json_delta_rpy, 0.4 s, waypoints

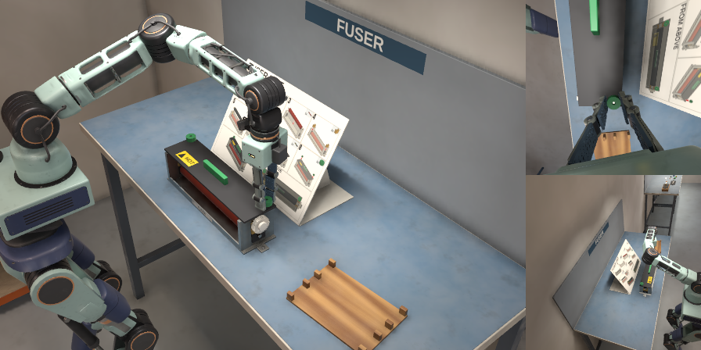R 419 -387 128, 0 1 -100, 96 28 0, 26. Base. Camera -201 -1255 1013, 46 65 -61, 81 -59 -2

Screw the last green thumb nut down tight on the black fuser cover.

{"arm": {"position": {"x": -0.6, "y": -0.8, "z": 0.0}, "grip": 0.13}, "base": {"forward": 0.1, "left": -0.1, "turn_left": 0.0}}
